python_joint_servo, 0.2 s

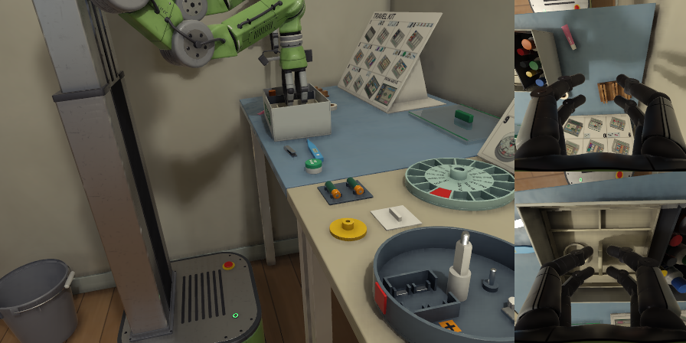R joints -29 -18 49 76 129 136 71, 407 -21 882, 0 0 -100, 7 100 0, 20, tips 18 -18 146, 18 18 146, -18 18 147, -18 -18 147. L joints 15 -30 87 56 62 -150 -47, 440 291 995, 0 -1 -100, 8 100 -1, 45, tips 19 30 147, 18 -30 146, -18 -31 146, -18 31 147. Torso joints 779. Base. Camera 167 -1030 1147, 10 91 -41, 98 -16 -11
right.servo_j([-0.498, -0.308, 0.853, 1.320, 2.250, 2.368, 1.248])
right.gripper.move(0.020)
right.move_thumb(0.018, -0.018, 0.146)
right.move_index(0.018, 0.018, 0.146)
right.move_middle(-0.018, 0.018, 0.147)
right.move_ring(-0.018, -0.018, 0.147)
left.servo_j([0.256, -0.524, 1.520, 0.985, 1.087, -2.621, -0.827])
left.gripper.move(0.045)
left.move_thumb(0.019, 0.030, 0.147)
left.move_index(0.018, -0.030, 0.146)
left.move_middle(-0.018, -0.031, 0.146)
left.move_ring(-0.018, 0.031, 0.147)
torso.move(0.779)
base.move(0.000, 0.000, 0.000)

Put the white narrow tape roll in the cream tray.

right.servo_j([-0.499, -0.317, 0.884, 1.318, 2.224, 2.404, 1.222])
right.move_index(0.018, 0.017, 0.146)
right.move_middle(-0.018, 0.018, 0.146)
right.move_ring(-0.018, -0.018, 0.146)
left.move_thumb(0.019, 0.031, 0.147)
